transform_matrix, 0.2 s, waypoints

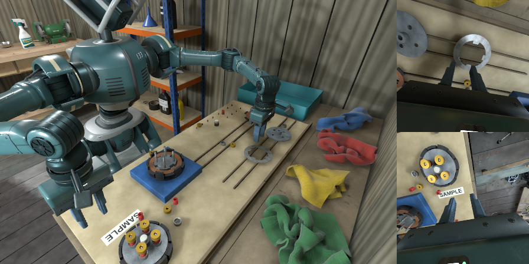R 463 -354 164, -1 -1 -100, 0 -100 1, 34. L 554 247 85, 0 0 -100, 1 -100 0, 34. Base. Camera 822 -421 567, -54 63 -56, 76 65 -1
right matrix: 1.000 -0.001 -0.009 0.463 -0.001 -1.000 -0.009 -0.354 -0.009 0.009 -1.000 0.164; gripper: 0.034
left matrix: 1.000 0.011 0.002 0.554 0.011 -1.000 0.002 0.247 0.002 -0.002 -1.000 0.085; gripper: 0.034
base: 0.000 0.000 0.000

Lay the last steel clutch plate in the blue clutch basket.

right matrix: 1.000 -0.001 -0.009 0.463 -0.001 -1.000 -0.009 -0.355 -0.009 0.009 -1.000 0.164
left matrix: 1.000 0.010 0.010 0.569 0.010 -1.000 -0.001 0.269 0.010 0.001 -1.000 0.068
